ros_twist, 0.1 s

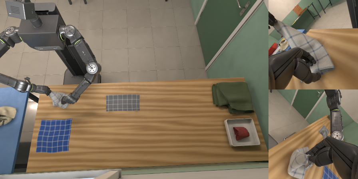R 430 -33 946, 0 0 -100, -9 100 0, 0, tips 13 39 103, 17 47 105, 3 47 104, -11 42 102, -23 45 92. L 464 81 792, 0 -2 -100, 29 96 -2, 28, tips 13 -20 104, 18 -60 105, 3 -61 105, -10 -61 102, -23 -63 92. Base. Camera 967 634 2217, -38 2 -92, 4 100 0

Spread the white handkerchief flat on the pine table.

right_twist: {linear: {x: 0.000, y: 0.000, z: 0.000}, angular: {x: 0.00, y: 0.00, z: 0.00}}
right_gripper: {position: 0.000}
right_thumb: {thumb_x: 0.000, thumb_y: 0.000, thumb_z: 0.000}
right_index: {index_x: 0.000, index_y: 0.000, index_z: 0.000}
right_middle: {middle_x: 0.000, middle_y: 0.000, middle_z: 0.000}
right_ring: {ring_x: 0.000, ring_y: 0.000, ring_z: 0.000}
right_little: {little_x: 0.000, little_y: 0.000, little_z: 0.000}
left_twist: {linear: {x: 0.000, y: 0.000, z: 0.000}, angular: {x: -0.02, y: 0.00, z: 0.00}}
left_gripper: {position: 0.028}
left_thumb: {thumb_x: 0.004, thumb_y: -0.055, thumb_z: -0.004}
left_index: {index_x: 0.000, index_y: 0.033, index_z: -0.008}
left_middle: {middle_x: 0.000, middle_y: 0.000, middle_z: 0.000}
left_ring: {ring_x: 0.000, ring_y: 0.032, ring_z: 0.000}
left_little: {little_x: -0.001, little_y: 0.032, little_z: 0.000}
cmd_vel: {linear: {x: 0.000, y: 0.000}, angular: {z: 0.00}}
